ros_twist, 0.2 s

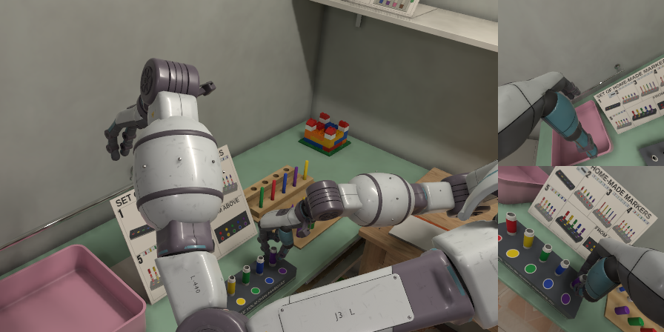R 615 -10 84, 1 -1 -100, 99 12 1, 6, tips 21 38 153, 24 74 155, 9 55 78. L 752 316 465, 0 0 -100, -100 0 0, 119, tips 22 14 152, 30 -130 154, 6 -130 154. Base. Camera 22 889 1050, 52 -67 -54, -77 -64 6

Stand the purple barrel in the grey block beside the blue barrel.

right_twist: {linear: {x: 0.000, y: 0.000, z: -0.002}, angular: {x: 0.00, y: 0.00, z: 0.00}}
right_gripper: {position: 0.007}
right_thumb: {thumb_x: -0.002, thumb_y: -0.013, thumb_z: 0.003}
right_index: {index_x: -0.003, index_y: 0.021, index_z: 0.003}
right_middle: {middle_x: 0.000, middle_y: 0.000, middle_z: 0.000}
left_twist: {linear: {x: 0.000, y: 0.000, z: 0.000}, angular: {x: 0.00, y: 0.00, z: 0.00}}
left_gripper: {position: 0.119}
left_thumb: {thumb_x: 0.000, thumb_y: 0.000, thumb_z: 0.000}
left_index: {index_x: 0.000, index_y: 0.000, index_z: 0.000}
left_middle: {middle_x: 0.000, middle_y: 0.000, middle_z: 0.000}
cmd_vel: {linear: {x: 0.000, y: 0.000}, angular: {z: 0.00}}
